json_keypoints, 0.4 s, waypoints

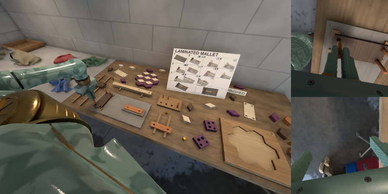R 368 -415 145, 0 0 -100, 93 36 0, 110. L 229 590 90, -1 1 -100, 94 33 0, 9. Base. Camera 119 54 555, 52 46 -72, 67 -75 0
{"right": {"points": [368.3, -415.5, 264.9, 307.1, -438.4, 145.1, 428.6, -392.2, 144.7]}, "left": {"points": [229.6, 589.4, 210.1, 242.3, 594.8, 90.0, 215.3, 585.3, 90.1]}, "base": [0.0, 0.0, 0.000]}

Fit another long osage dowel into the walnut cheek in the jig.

{"left": {"points": [225.9, 588.4, 184.4, 236.0, 592.4, 64.4, 217.2, 585.5, 64.3]}, "base": [-0.1, 0.0, 0.000]}
